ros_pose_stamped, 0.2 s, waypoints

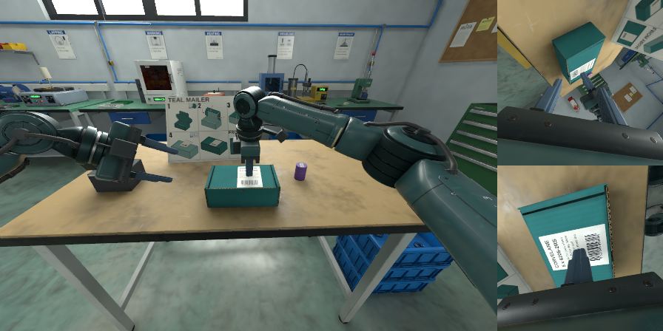R 552 -25 948, 14 0 -99, -99 1 -14, 0. L 471 171 1023, 43 -72 -54, 70 -12 71, 60. Base. Head -3 30. Camera 120 -4 1220, 87 -4 -50, -4 -100 0
right_pose: {position: {x: 0.5522, y: -0.0249, z: 0.9481}, orientation: {x: -0.703, y: 0.708, z: -0.047, w: 0.049}}
right_gripper: {position: 0.0000}
left_pose: {position: {x: 0.4714, y: 0.1711, z: 1.0234}, orientation: {x: 0.747, y: 0.462, z: -0.010, w: 0.479}}
left_gripper: {position: 0.0595}
base: {forward: 0.0000, left: 0.0000, turn_left: 0.000}
head: {pan: -0.044, tilt: 0.522}

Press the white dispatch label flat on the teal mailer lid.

right_pose: {position: {x: 0.5322, y: -0.0253, z: 0.9449}, orientation: {x: -0.703, y: 0.708, z: -0.047, w: 0.049}}
left_pose: {position: {x: 0.4715, y: 0.1710, z: 1.0233}, orientation: {x: 0.747, y: 0.462, z: -0.009, w: 0.479}}
base: {forward: -0.0001, left: 0.0002, turn_left: 0.000}
head: {pan: -0.046, tilt: 0.522}
